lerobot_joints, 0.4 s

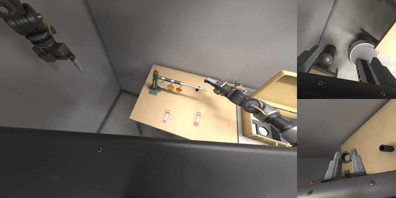R joints 20 57 -45 89 -5 3 -62, 606 -382 181, 82 45 -37, -6 -57 -82, 21. L joints -40 135 27 113 -56 21 146, 465 416 389, 0 0 -100, 0 -100 0, 110. Torso joints 919. Camera 115 4 776, 47 3 -88, 7 -100 0
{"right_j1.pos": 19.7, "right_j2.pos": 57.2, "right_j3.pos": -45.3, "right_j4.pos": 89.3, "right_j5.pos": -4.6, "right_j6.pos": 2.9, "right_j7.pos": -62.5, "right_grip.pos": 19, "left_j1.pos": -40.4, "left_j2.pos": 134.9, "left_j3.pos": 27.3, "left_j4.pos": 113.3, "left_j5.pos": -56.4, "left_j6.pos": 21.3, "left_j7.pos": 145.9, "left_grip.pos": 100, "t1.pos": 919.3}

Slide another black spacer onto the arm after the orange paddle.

{"right_j1.pos": 5.8, "right_j2.pos": 55.9, "right_j3.pos": -37.2, "right_j4.pos": 81.0, "right_j5.pos": 4.3, "right_j6.pos": 32.0, "right_j7.pos": -42.8, "right_grip.pos": 0, "left_j1.pos": -40.5, "left_j2.pos": 134.9, "left_j3.pos": 27.3, "left_j4.pos": 113.3, "left_j5.pos": -56.4, "left_j6.pos": 21.3, "left_j7.pos": 145.9, "left_grip.pos": 100, "t1.pos": 919.4}
